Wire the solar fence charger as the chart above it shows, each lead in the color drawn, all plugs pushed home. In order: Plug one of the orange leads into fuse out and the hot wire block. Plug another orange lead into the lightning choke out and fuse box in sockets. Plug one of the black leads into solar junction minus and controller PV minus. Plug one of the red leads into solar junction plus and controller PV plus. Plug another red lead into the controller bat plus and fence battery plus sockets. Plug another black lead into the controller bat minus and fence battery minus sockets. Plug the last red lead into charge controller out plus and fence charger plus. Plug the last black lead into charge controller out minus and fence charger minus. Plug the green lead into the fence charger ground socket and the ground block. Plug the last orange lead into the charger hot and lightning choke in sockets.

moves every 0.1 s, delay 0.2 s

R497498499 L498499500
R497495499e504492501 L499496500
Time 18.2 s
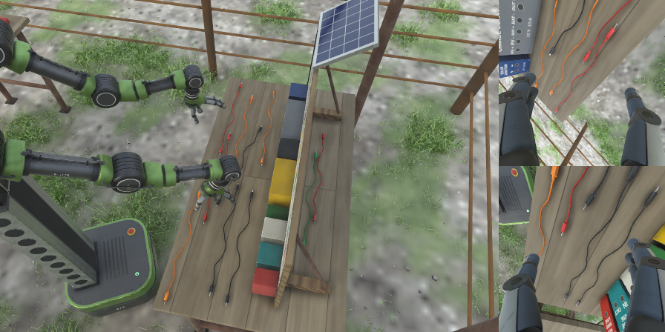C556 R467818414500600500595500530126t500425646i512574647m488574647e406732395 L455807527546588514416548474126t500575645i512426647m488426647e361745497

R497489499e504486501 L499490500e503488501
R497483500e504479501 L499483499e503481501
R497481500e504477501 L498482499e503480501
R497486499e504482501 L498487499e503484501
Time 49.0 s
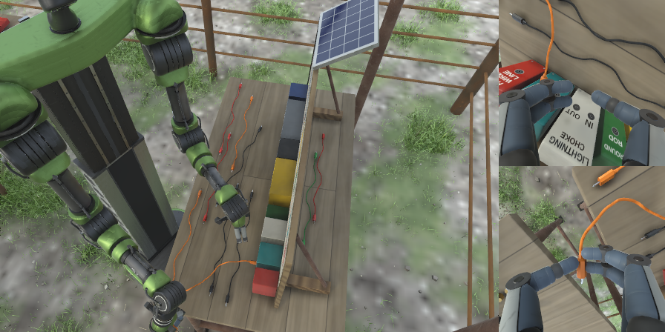C556 R436831304506600508558490581005t500487627i512508630m488511631e378763370 L492826390516594470475533591024t500521629i512480631m488480630e441764461

R498498502 L487494540495478501500
R498497502 L487494540496478502500
R498497502 L487494540497478503500
R498497503 L487493539497477503500
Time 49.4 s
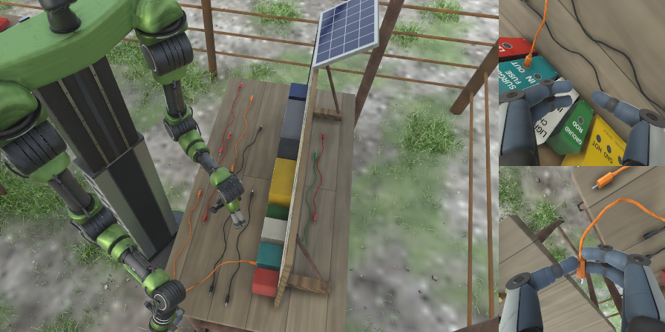C556 R435830304505600508558490581005t500487627i512508630m488511631e378763370 L488825402522593469454538581024t500521629i512480631m488480630e432763473

R498498503 L488493538497478503500
R498498503 L489494533497481502500
L491496526498486502500
L494497517499491501500
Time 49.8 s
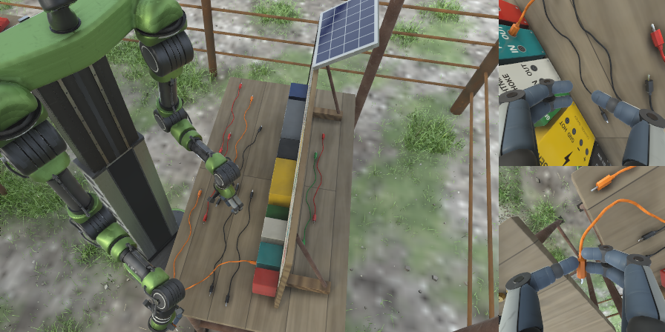C556 R435830305505600508558490581005t500487627i512508630m488511631e377763371 L484822415526592472434539564024t500521629i512480631m488480630e422760482

L497499509
L499499504500498500500
hold
hold
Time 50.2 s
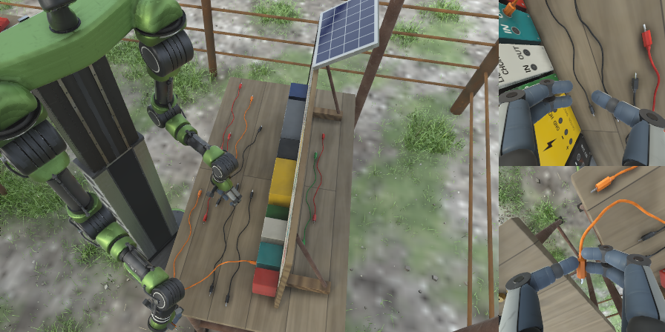C556 R435829305505600508558490581005t500487627i512508630m488511631e377763371 L483822419528592473428539558024t500521629i512480631m488480630e418759484

hold
B497502505
B488508518
B475516536
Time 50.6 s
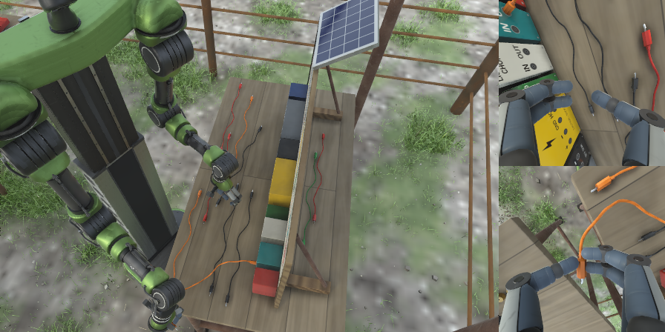C556 R436830306505599509557490582005t500487627i512508630m488511631e377763371 L483822420528592474427538557024t500521629i512480631m488480630e418759484

B464522551
R498495508 B459525559
B460525558
B466521549
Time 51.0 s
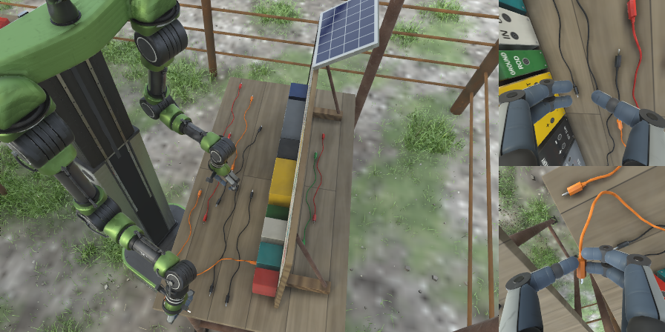C556 R448829332504600509544490590005t500487627i512508630m488511631e379764386 L476822453532592478420538545024t500521629i512480631m488480630e404758503

B477514534
B490507516
B499509512
B502520522
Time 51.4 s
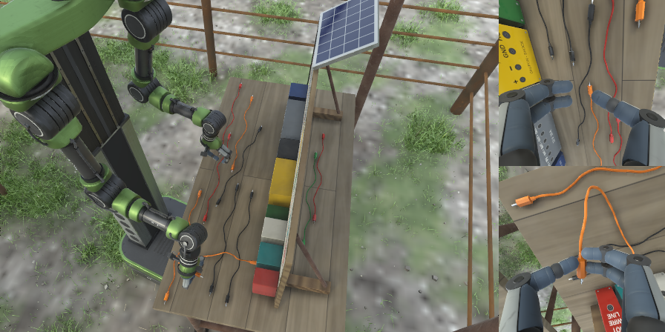C556 R452828348504600508536491593005t500487627i512508630m488511631e381763396 L470821470534592480416539538024t500521629i512480631m488480630e393759516

R503500502500500500500 B501535538
B499547549
B498554554
L498500508 B498553554
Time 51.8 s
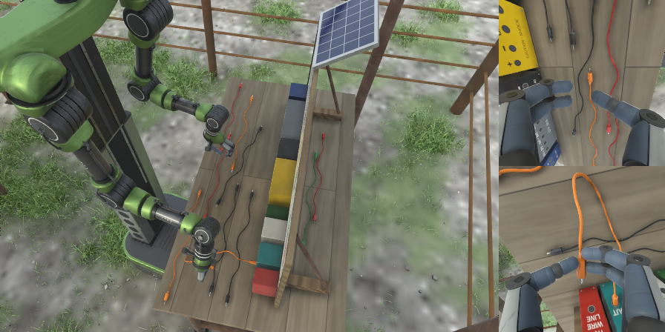C556 R470830364502599511526489596005t500487627i512508630m488511631e392763409 L476822488535592485413538530024t500521629i512480631m488480630e393759528

B499546548
B499533536
B500518520
hold
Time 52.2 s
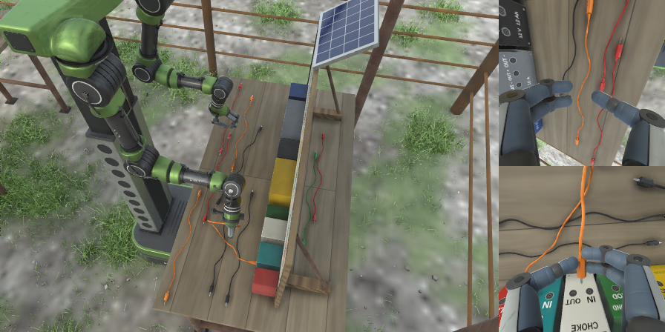C556 R490829402501600509512491599005t500487627i512508630m488511631e406763429 L478822525537592489409538516024t500521629i512480631m488480630e390758548

hold
hold
hold
hold
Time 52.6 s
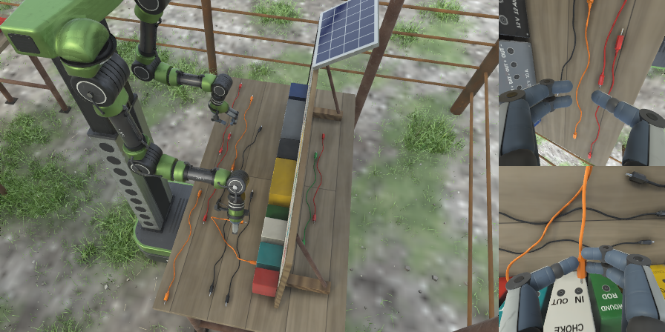C556 R490830399501599510512490599005t500487627i512508630m488511631e407763431 L477822522537592490409538517024t500521629i512480631m488480630e390759549

hold
hold
hold
hold
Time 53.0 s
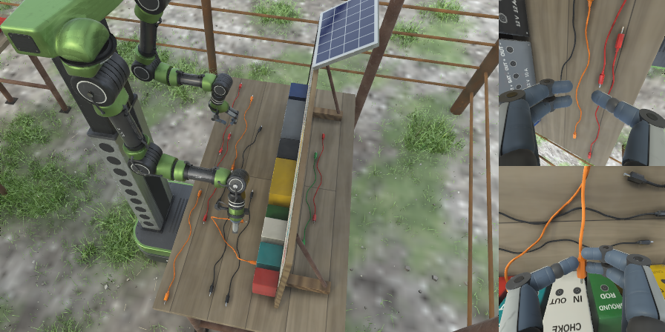C556 R490829401501600510512490599005t500487627i512508630m488511631e407763431 L478822524537592490409538516024t500521629i512480631m488480630e390759549

R498500478
R497501458
R497501443
R496501440
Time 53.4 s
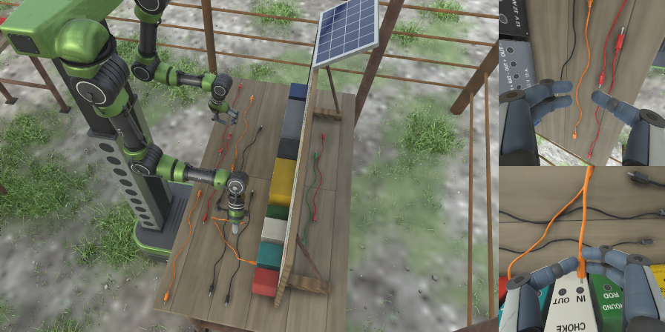C556 R490830392501599510512490599005t500487627i512508630m488511631e409763430 L478822523537592490409538516024t500521629i512480631m488480630e390759549

R496501439
R496501439499501500500
R496501438
R496501439
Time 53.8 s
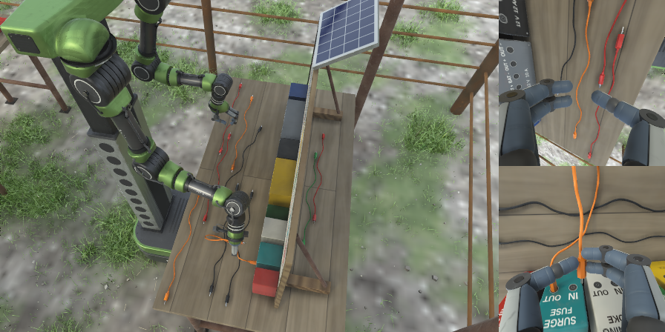C556 R489830371501599511512489599005t500487627i512508630m488511631e415762424 L478822523537592490409538516024t500521629i512480631m488480630e390759549

R498504442
R500508448
R504514464
R507518480
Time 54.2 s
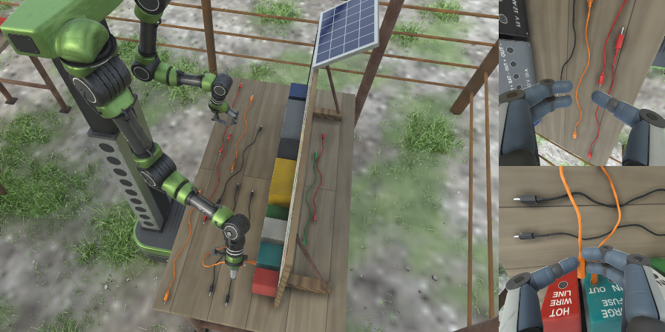C556 R489832353501599511513489599005t500487627i512508630m488511631e423759415 L478822523537592490409538516024t500521629i512480631m488480630e390759549

R507517492
R506514498
R503508500
R502504501500500499500
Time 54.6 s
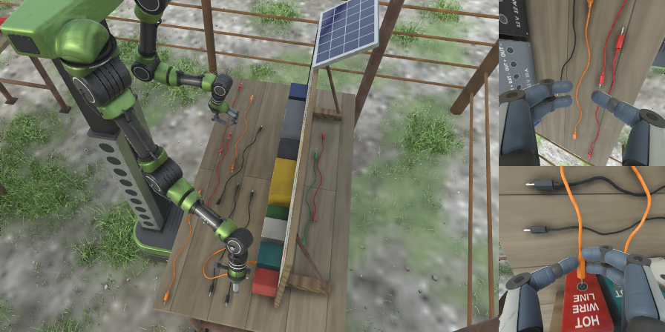C556 R492838347501599510513490599005t500487627i512508630m488511631e428756410 L478822523537592490409538516024t500521629i512480631m488480630e390759549

hold
hold
hold
hold
hold
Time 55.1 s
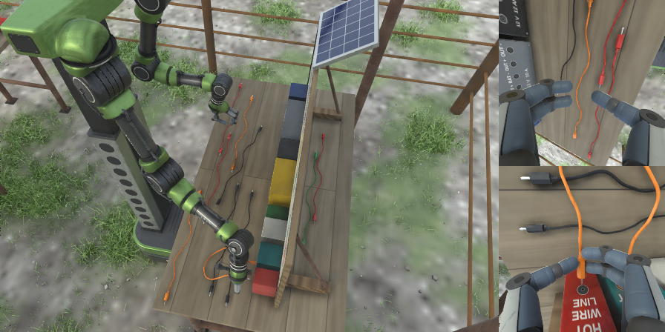C556 R493839347502599510512490599005t500487627i512508630m488511631e429756409 L478822523537592490409538516024t500521629i512480631m488480630e390759549

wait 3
R500499501
hold
hold
R502499500499501500500
R505498499
R507498499
R508499499
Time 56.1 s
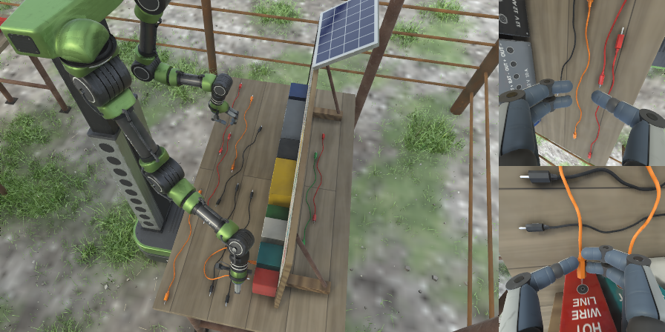C556 R494839347502600510513490599005t500487627i512508630m488511631e430756409 L478822523537592490409538516024t500521629i512480631m488480630e390759549

R507499499
R507499498
R506499499
R505499499
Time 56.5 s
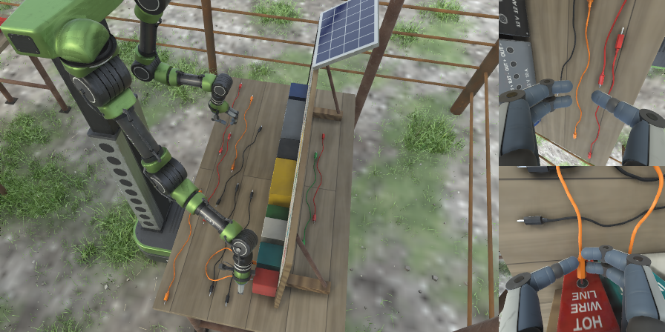C556 R497839346502600510513490599005t500487627i512508630m488511631e432754408 L478822523537592490409538516024t500521629i512480631m488480630e390759549

R505498499
hold
hold
hold
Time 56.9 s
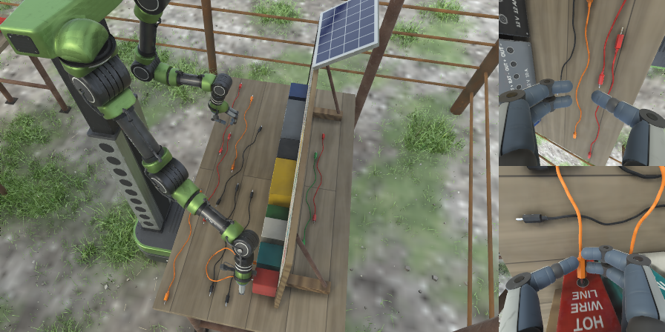C556 R497840346501600510514490599005t500487627i512508630m488511631e434754407 L477822523537592490409539517024t500521629i512480631m488480630e390759549

R499498499
R495499500
R494500501
R494501502
R496501502
